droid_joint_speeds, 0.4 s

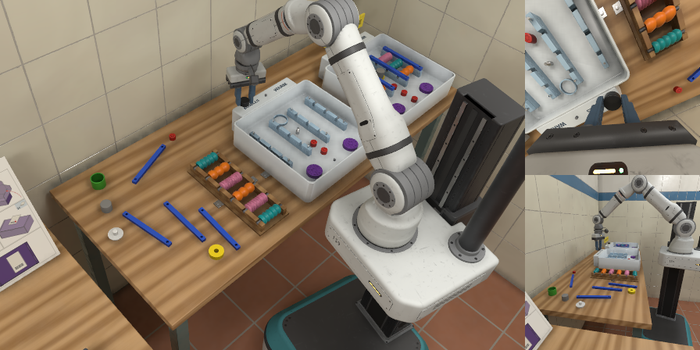R joints 84 44 88 1 48 16, 123 -599 157, 1 1 -100, 98 -19 1, 31. Torso joints 553. Base. Camera 796 485 1255, -38 -54 -75, -85 51 7

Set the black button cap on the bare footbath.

[0.33, 0.20, -0.35, -0.01, 0.14, -0.83, 1.00, 0.000, 0.000, 0.000, 0.000]
